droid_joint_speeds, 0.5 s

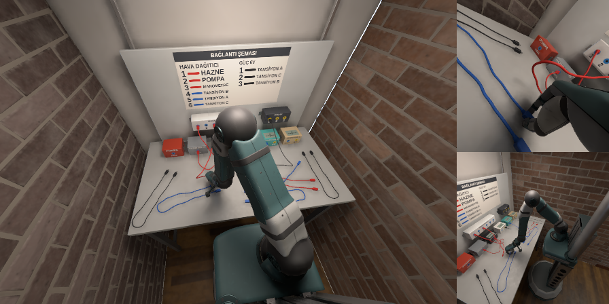R joints -26 42 133 -32 1, 444 207 15, 0 0 -100, 90 44 0, 3, tips 15 34 124, 16 58 125, 6 45 63. Torso joints 724. Base. Head -7 50. Camera 16 164 811, 64 -8 -77, -12 -99 0

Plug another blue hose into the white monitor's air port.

[-0.04, 0.04, 0.06, -0.26, -0.48, 1.00, 0.000, 0.000, 0.000, 0.000, 0.000, 0.000, 0.000, 0.000, 0.000, 0.000, 0.000, 0.000, 0.000, 0.00, 0.00]
